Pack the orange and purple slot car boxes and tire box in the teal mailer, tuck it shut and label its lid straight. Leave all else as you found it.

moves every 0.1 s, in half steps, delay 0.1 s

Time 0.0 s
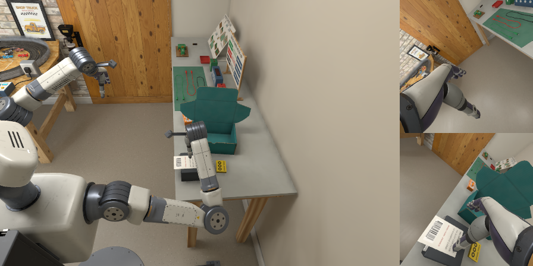C545 R496693418500600500490500599096t515488623i521606624m504606625r487607622l472604602e520698336 L395653469500600500510500401096t515512623i521394624m504394625r487393622l472396602e334640403

hold
R500496500 L500496500
R500488500e500488500 L500488500e500488500
R500476500e500476500 L500476500e500474500
R500462500e500462500 L500462500e500462500
R500452500e502454501 L500452500e503454500
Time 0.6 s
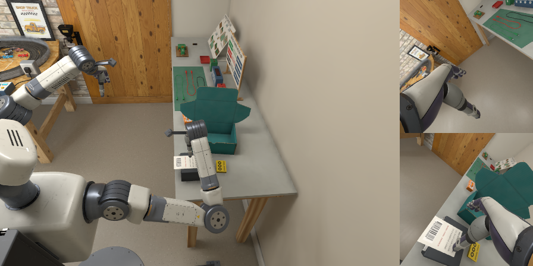C545 R496690418500600500490500599096t515488623i521606624m504606625r487607622l472604602e520695336 L395651469500600500510500401096t515512623i521394624m504394625r487393622l472396602e334637403

R500444500e502448504 L500444500e504448498
R500446500e503448503 L500446500e504450498
R500454500e500454500 L500454500e500456500
R500456500e500454500 L500454500e500456500
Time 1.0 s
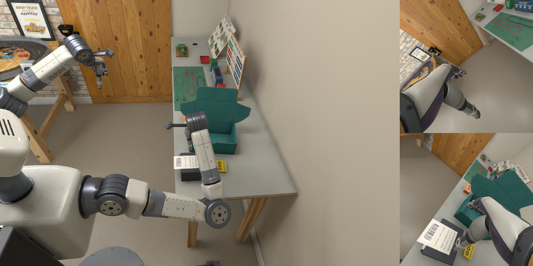C545 R496680418500600500490500600096t515488623i521606624m504606625r487607622l472604602e521686337 L395640469500600500510500401096t515512623i521394624m504394625r487393622l472396602e334628403

R500458500e498458499 L500458500e499456502
R500456500e500456500 L500454500e500454500
R500454500e500454500 L500456500e500454500
R500452500e500452500 L500452500e500452500
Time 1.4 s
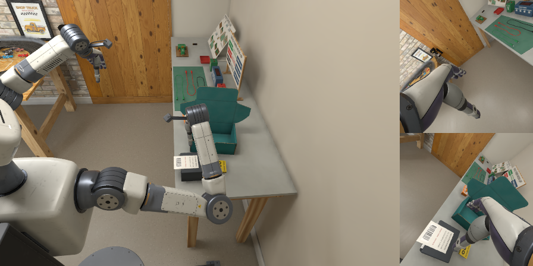C545 R496672418500600500490500599096t515488623i521606624m504606625r487607622l472604602e521677336 L395633469500600500510500401096t515512623i521394624m504394625r487393622l472396602e334619403

R500452500e500452500 L500454500e500454500
R500456500e500456500 L500456500e500456500
R500458500e500458500 L500458500e500458500
R500458500e498458499 L500458500e500456500
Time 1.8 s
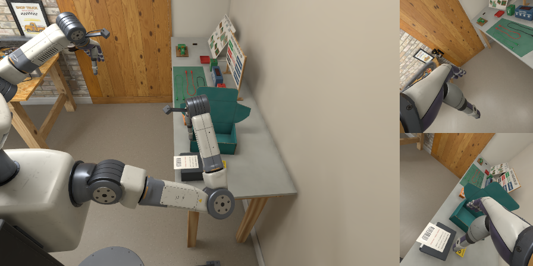C545 R496662418500600500490500599096t515488623i521606624m504606625r487607622l472604602e521668336 L395623469500600500510500401096t515512623i521394624m504394625r487393622l472396602e334610403

R500456500e500456500 L500456500e500456500
R498456499e500456500 L500456500e500456500
R500458500e500456500 L500456500e500456500
R500464500e497462497 L500462500e496460502
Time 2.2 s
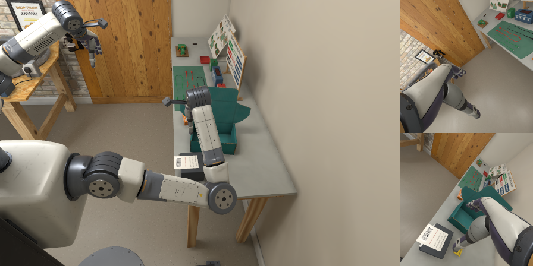C545 R496653418500600500490500599096t515488623i521606624m504606625r487607622l472604602e521659336 L395614469500600500510500401096t515512623i521394624m504394625r487393622l472396602e334601403

R500474500e497470495 L500474500e495468503
R500486500 L500486500
hold
hold
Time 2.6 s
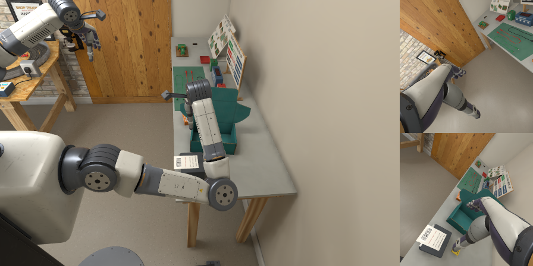C545 R496648418500600500490500599096t515488623i521606624m504606625r487607622l472604602e520653336 L395608469500600500510500401096t515512623i521394624m504394625r487393622l472396602e334595403

hold
R500498500 L500500500
hold
B500499498
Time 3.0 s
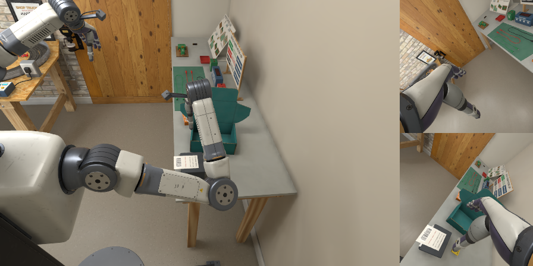C545 R496648418500600500490500599096t515488623i521606624m504606625r487607622l472604602e520653336 L395608469500600500510500401096t515512623i521394624m504394625r487393622l472396602e334595403

B500496492
B500491482
B500485470
B501479459
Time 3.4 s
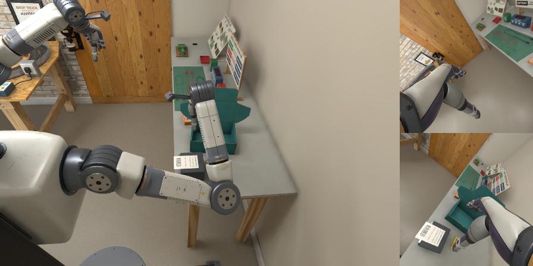C545 R500647415500600500493500600096t515488623i521606624m504606625r487607622l472604602e523653333 L399608469500600500508500400096t515512623i521394624m504394625r487393622l472396602e338595404

B502475450
B502470442
B504466434
B507463430
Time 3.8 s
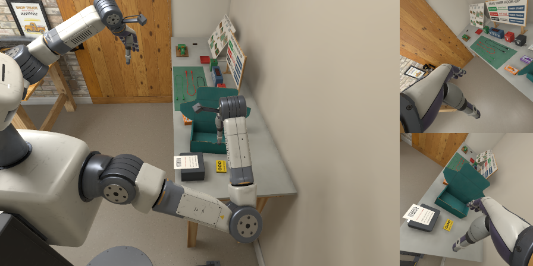C545 R529648396500600500510500600096t515488623i521606624m504606625r487607622l472604602e535653314 L439608466500600500490500400096t515512623i521394624m504394625r487393622l472396602e363595412

B509461425
B511460422
B514460420
B516461420
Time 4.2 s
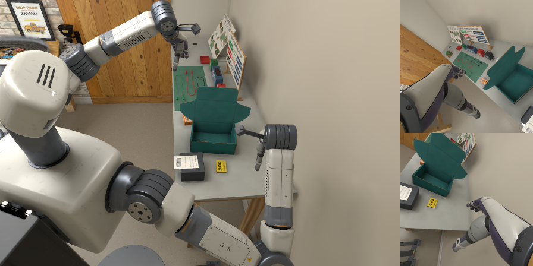C545 R562648367500600500532500595096t515488623i521606624m504606625r487607622l472604602e549653286 L491608455500600500468500405096t515512623i521394624m504394625r487393622l472396602e403595419

B518463423
B519467428
B519471434
B518475440
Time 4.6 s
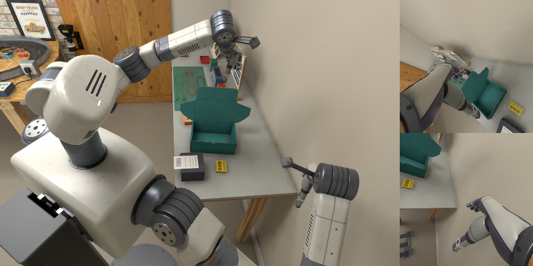C545 R588648334500600500553500585096t515488623i521606624m504606625r487607622l472604602e557653257 L539609437499600500447500415096t515512623i521394624m504394625r487393622l472396602e446595421

B516479447
B514484457
B512488466
B508492477
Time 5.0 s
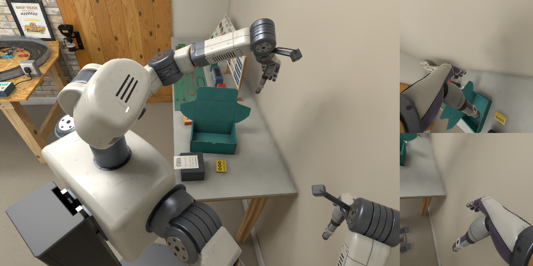C545 R600648312500600500565500576096t515488623i521606624m504606625r487607622l472604602e558653239 L567608421500600500435500424096t515512623i521394624m504394625r487393622l472396602e474595419

B504496489
hold
hold
hold
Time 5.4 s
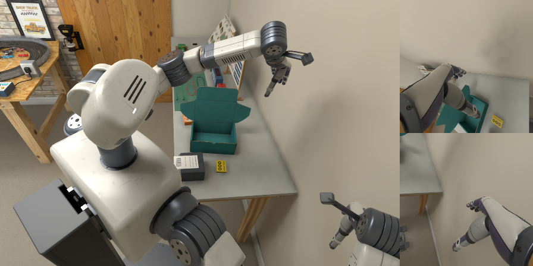C545 R602648308500600500567500574096t515488623i521606624m504606625r487607622l472604602e557653235 L572608417500600500433500426096t515512623i521394624m504394625r487393622l472396602e482595418

hold
hold
E503500
E518503
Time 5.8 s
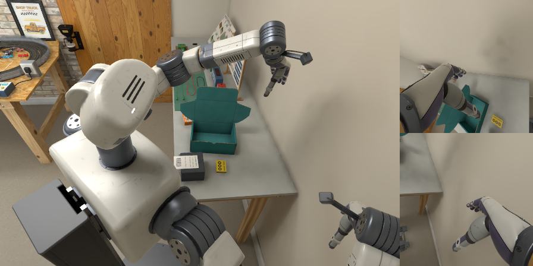C545 R602648308500600500567500574096t515488623i521606624m504606625r487607622l472604602e557653235 L572608418500600500433500426096t515512623i521394624m504394625r487393622l472396602e482595418

E545507
E579511
E610516
E634519
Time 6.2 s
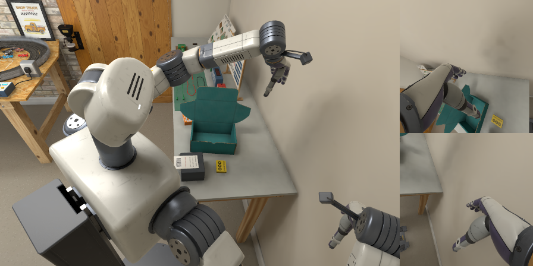C545 R602648308500600500567500574096t515488623i521606624m504606625r487607622l472604602e557653235 L572608418500600500433500426096t515512623i521394624m504394625r487393622l472396602e482595418

E647521
E648521
E636520
E613516
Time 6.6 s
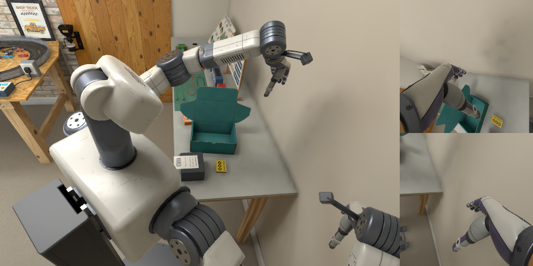C545 R602648308500600500567500574096t515488623i521606624m504606625r487607622l472604602e557653235 L572608418500600500433500426096t515512623i521394624m504394625r487393622l472396602e482595418

E581512
E546507
hold
hold
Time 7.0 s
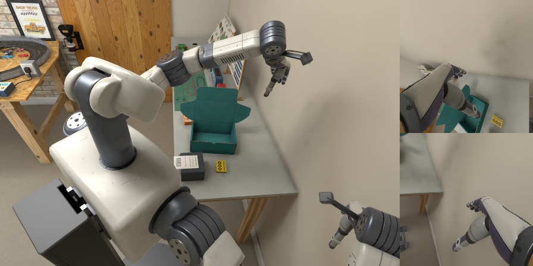C545 R602648308500600500567500574096t515488623i521606624m504606625r487607622l472604602e557653235 L572608418500600500433500426096t515512623i521394624m504394625r487393622l472396602e482595418

hold
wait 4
Lr500504501
Li501500500m501500500r500524499l501512505
Li502500500m502500500r501558481l504543504
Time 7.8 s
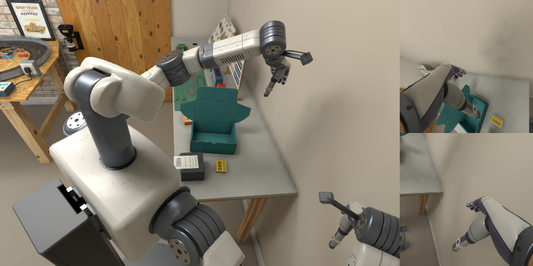C545 R602648308500600500567500574096t515488623i521606624m504606625r487607622l472604602e557653235 L572608418500600500433500426096t515512623i521394624m504394625r488394622l472396602e482595418

Li502500500r502558455l507562480
Lr502535452l505548456
Lr501509470l502520458
Lr501501490l501502479
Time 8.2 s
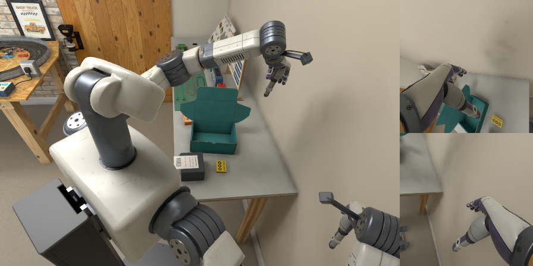C545 R602648308500600500567500574096t515488623i521606624m504606625r487607622l472604602e557653235 L572608418500600500433500426096t515512623i523394624m506394625r489459581l478460583e482595418

hold
Lr500500498l501500498
Rr500497501 Lr500500498
Ri501500500m501500500r500476499l501488505 Lr500500498
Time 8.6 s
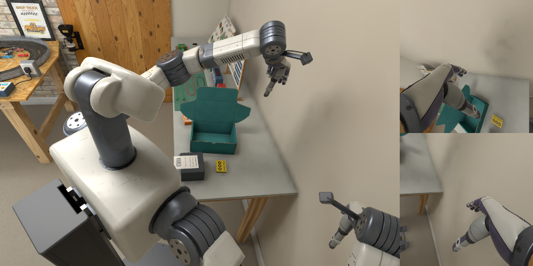C545 R602648308500600500567500574096t515488623i521606624m504606625r487607622l472604602e557653235 L572608418500600500433500426096t515512623i523394624m506394625r490460570l479462562e482595418

Ri502500500m502500500r501442481l504457504 Lr500500498l500499499
Ri502500500r502441455l507438480 Lr500500498
Rr502465451l505452456 Lr500500498l500499499
Rr501491469l502480458
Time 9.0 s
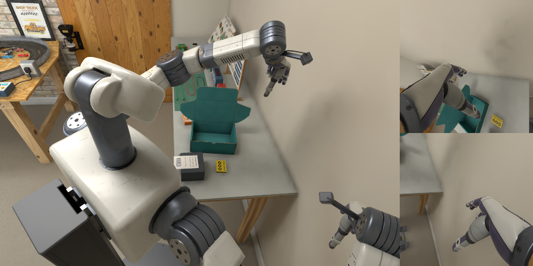C545 R602648308500600500567500574096t515488623i523605624m506606625r489542589l478546594e557653235 L572608418500600500433500426096t515512623i523394624m506394625r490460567l479461560e482595418

Rr501499490l500499477
Rr501500498l501500495
Rr500500498l501500498 L496512500500504500500t500492501i500511501m500508500
Rr500501496l501501498 L481552499500512500500t500488501i500515501m500512500e472522544
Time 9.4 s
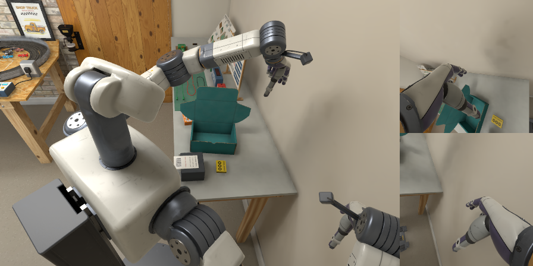C545 R602648308500600500567500574096t515488623i523606624m506606625r490540570l479538562e557653235 L572608418500600500433500426096t515512623i523395624m506394625r490460567l479461560e482595418

Rl500501499 L468592500500522500500t500487501m500512500e453548571
Rr500500498l500501499 L460614502498526501500t500495500m500505500e444562576
Rr500500499 L459618500498528501500t500498500m501500500
L461616499498528501500t500491500i500504500m500504500r500499499l500500499
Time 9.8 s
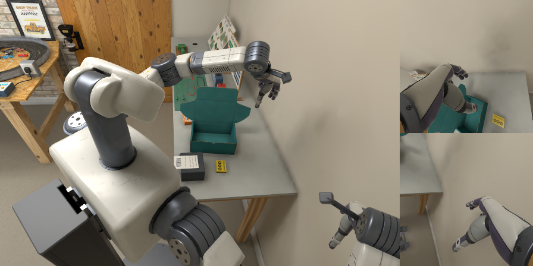C545 R602648308500600500567500574096t515488623i523606624m506606625r490540566l479539560e557653235 L566626418500600500423500436076t515499624i523409625m506407625r490460567l479461560e474603429

L463618496500528500500t500498500i500501500m500501500
L461616497500528500500i501499500m500503500e450590542
L460618498500528500500e446588535
L461616499498528501500t500501500i500499500e445582529
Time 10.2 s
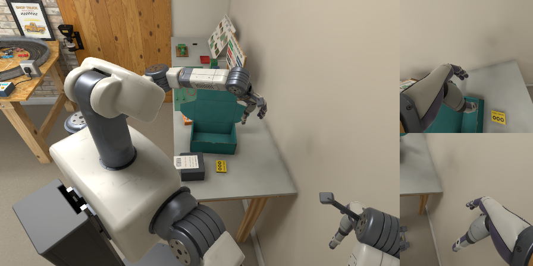C545 R602648308500600500567500574096t515488623i523606624m506606625r490540566l479539560e557653235 L559646417500600501413500450071t515496624i523411625m506408625r490460566l479461559e465619439

L461616499498528501500e447568524
L461616497500528500500
L461612497500526500500
L461614497500526500500
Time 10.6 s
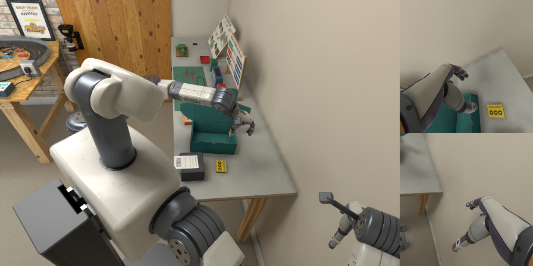C545 R602648308500600500567500574096t515488623i523606624m506606625r490540566l479539560e558653235 L551672417500600500405500470072t515497624i523410625m506410625r490460566l478461559e454633444

L461616499500528500500
L461616499498528501500e446550503
L461616499498528501500e450544501
L461616497500528500500e452544497
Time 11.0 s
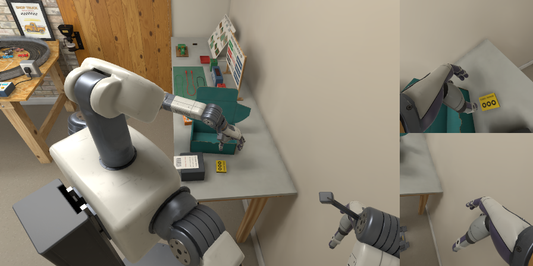C545 R602648308500600500567500574096t515488623i523606624m506606625r490540566l479539560e558653235 L544691416500600500401500486072t515497624i523410625m506410625r490460566l478461559e443645446

L464604498499524498500e460542495
L478560499499514498500
L491524500
L500502500
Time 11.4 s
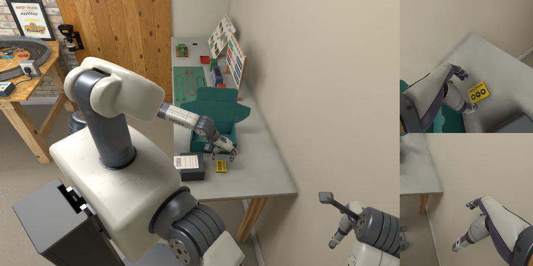C545 R602648308500600500567500574096t515488623i523606624m506606625r490540566l479539560e557653235 L537711416500600500400500502072t515497624i523410625m506410625r490460566l478461559e436652445

hold
hold
L501516502
L500540500t500498500i500503500m500502500
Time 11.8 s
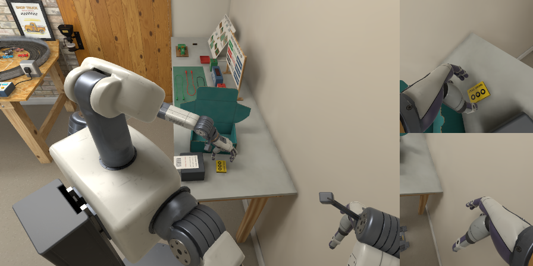C545 R602648308500600500567500574096t515488623i523606624m506606625r490540566l479539560e557653235 L537711416500600500400500502072t515497624i523410625m506410625r490460566l478461559e435653445

L499558498t500495500
L500558500t500499500i500501500m500501500
L500548500t500499500i500501500m500501500
L500538500
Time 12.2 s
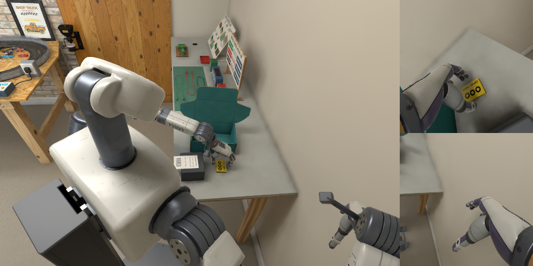C545 R602648308500600500567500574096t515488623i523606624m506606625r490540566l479539560e557653235 L537721416500600500400500502068t515494624i523412625m506411625r490460566l478461559e436657443

L500524500
hold
hold
Lt500498500i500503500m500502500
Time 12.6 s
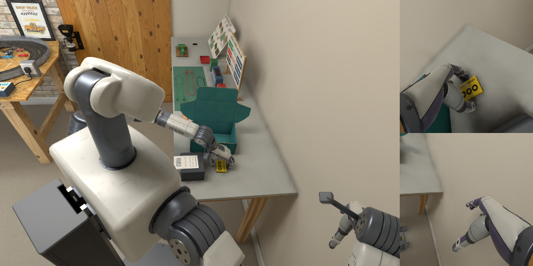C545 R602648308500600500567500574096t515488623i523606624m506606625r490540566l479539560e557653235 L537725416500600500400500501067t515494624i523413625m506412625r490460566l478461559e436660442

Lt500488500i500512500m500512500
Li500512500m500512500
Lt500489500i500512500m500512500
Lt500502500i501500500m500505500
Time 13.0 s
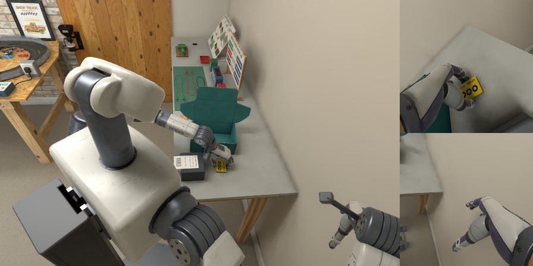C545 R602648308500600500567500574096t515488623i523606624m506606625r490540566l479539560e557653235 L537725416500600500400500502049t515485625i523422625m506421626r490460566l478461559e436660442

Lt501489498i500505499m500505498
Lt502469492i499513497m500512495r500500497l500500498
Lt504454483i498522494m499519492l501500497
Lt504455483i497523494m499521492r500500497
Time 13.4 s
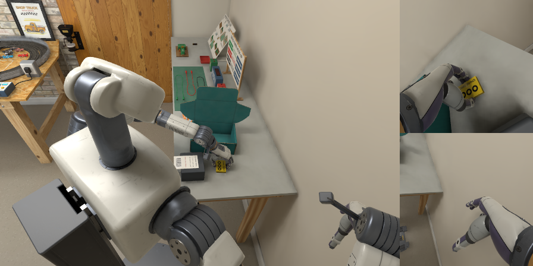C545 R602648308500600500567500574096t515488623i523606624m506606625r490540566l479539560e557653235 L537725416500600500400500502044t515483624i524425625m507424625r490459564l478461558e436660442

Lt505454482i497526493m499524492r500500497l501499498
Ll501499498
Lt505457483i498525493m499523492r500500497l500500498
Lt504459485i498522494m499521493l500500498
Lt504463488i498520495m499518494r500499497l500500498
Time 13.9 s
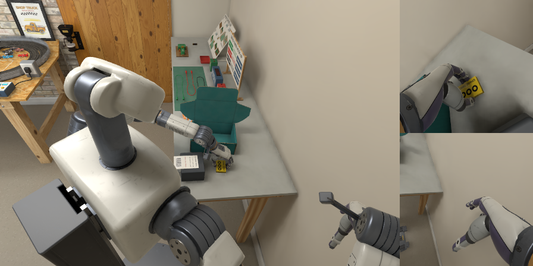C545 R602648308500600500567500574096t515488623i523606624m506606625r490540566l479539560e557653235 L537725416500600500400500501042t515482624i524425625m506425625r490460560l479460554e436660442

L500492500t503468491i498517496m500516495l500499498
L498464501t503470492i498516497m500515496r500499498l500499498
L492436507t502471493r499499498e490464519
L476420518500502500500m499514496l500499499e474452527
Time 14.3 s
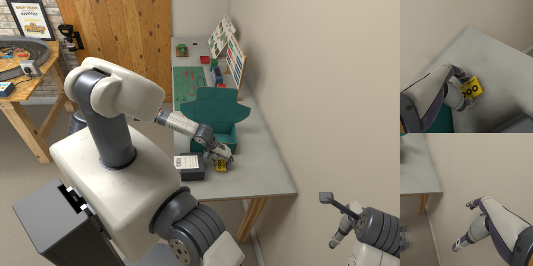C545 R602648308500600500567500574096t515488623i523606624m506606625r490540566l479539560e557653235 L537721416500600500400500502043t515483624i523425625m506425625r490459557l478459552e435659442

L460418530r499499499e457446529
L449416543t503468491m500515495r500499499
L449422552t503466490i499517496m500516495
L453438566t503464489i499519496m500517495
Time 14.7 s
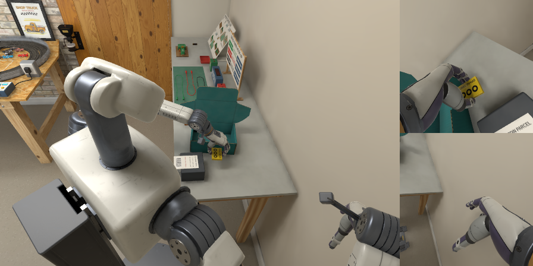C545 R602648308500600500567500574096t515488623i523606624m506606625r490540566l479539560e557653235 L529705423501600500400501502043t515483624i523425625m506425625r490458556l478458551e428649448

L459458581501502502500t503462488i498520495m499518494
L465478605i498519495
L471492618500502500500t504464488
L472504613t504464489m500517494
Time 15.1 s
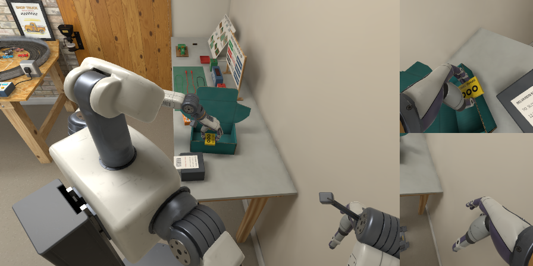C545 R602648308500600500567500574096t515488623i523606624m506606625r490540566l479539560e557653235 L521698440500600501400500503043t514483624i524425625m506425625r490457556l478458551e417642450

L474506588
L482506549t503466490i498518496m500517495
Li498517496m499516495
Lt503467491
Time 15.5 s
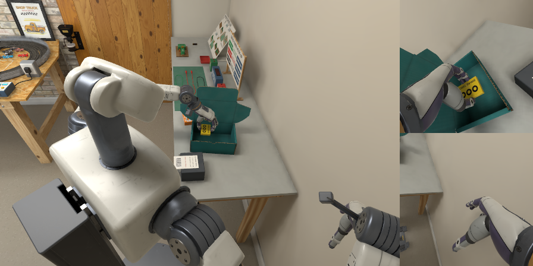C545 R602648308500600500567500574096t515488623i523606624m506606625r490540566l479539560e557653235 L517698455500600500400500504043t515483624i524426625m507425625r490457556l478458551e412641450

hold
Lt504468491i498516496m499515495
L500522500
L500552500e508514498
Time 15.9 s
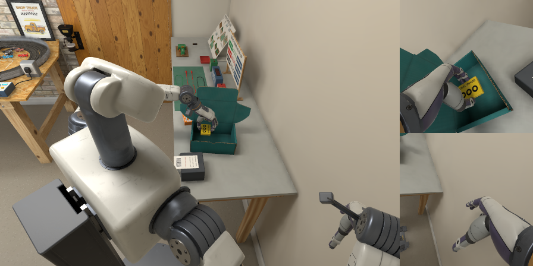C545 R602648308500600500567500574096t515488623i523606624m506606625r490540566l479539560e557653235 L517698455500600500400500504043t515483624i523425625m506425625r490457556l478458551e412641450

L499576498t503466490i499518496m500516495
L500580500
L500580500
L500574500
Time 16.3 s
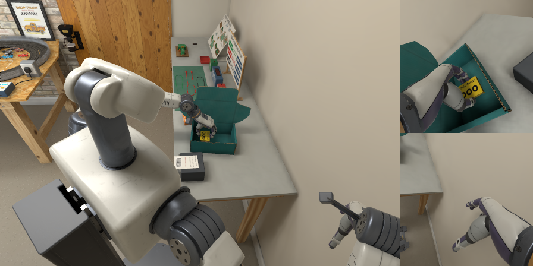C545 R602648308500600500567500574096t515488623i523606624m506606625r490540566l479539560e558653235 L517712455500600500400500504043t516483624i524425625m506425625r490457556l478458551e413645449

L499560498
L500544500500502500500t502470492i498516497m499514496
L500526500t501486498i499507499m500507499
L500512500500500500500t500501500i500499500m500499500
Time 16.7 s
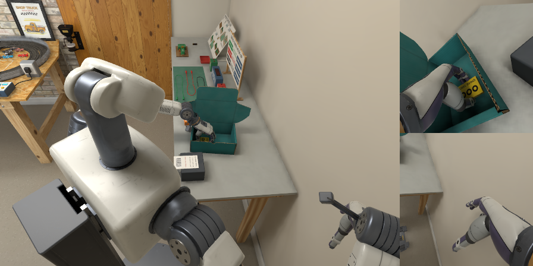C545 R602648308500600500567500574096t515488623i523606624m506606625r490540566l479539560e558653235 L517724454500600500400500504043t516483624i524425625m506425625r490457556l478458551e415651447

Lt500503500i500498500m500498500
Lt500504500i500496500m500496500
Lt500510500i500489500m500489500r500502502l500501501
Lt500508500r500502506l501502505
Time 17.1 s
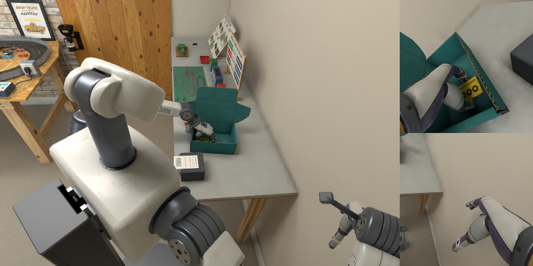C545 R602648308500600500567500574096t515488623i523606624m506606625r490540566l479539560e558653235 L517724454500600500400500504052t515488624i524421626m506421626r490457556l478458551e416652447

Lt500504500i500495500m500495500r500501505l500501504
Lt500499500r500500503l500501502
Lr500499504l501502503
hold
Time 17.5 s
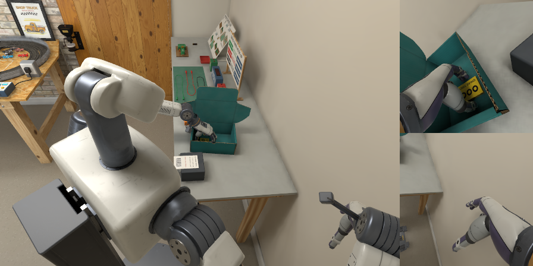C545 R602648308500600500567500574096t515488623i523606624m506606625r490540566l479539560e558653235 L517724454500600500400500504065t515493625i524414626m506414626r490459561l478460555e416652447

Lr500500502
Lr500500502l500500501
hold
L500486500r500501501l500499501
L500442500r500501501
L501398502l500499501e483450514
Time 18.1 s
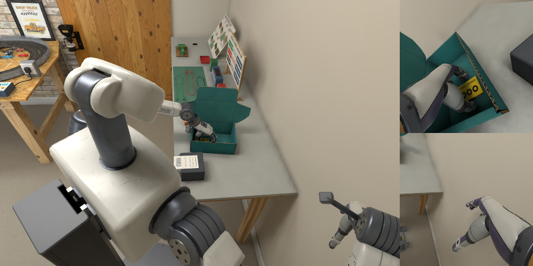C545 R602648308500600500567500574096t515488623i523606624m506606625r490540566l479539560e558653235 L517724454500600500400500504064t515493625i524414626m506414626r490459565l479462558e415651447

L498376501
L485384497t500502500i500498500m500498500
L452414493503498501500
L420444493505496501500
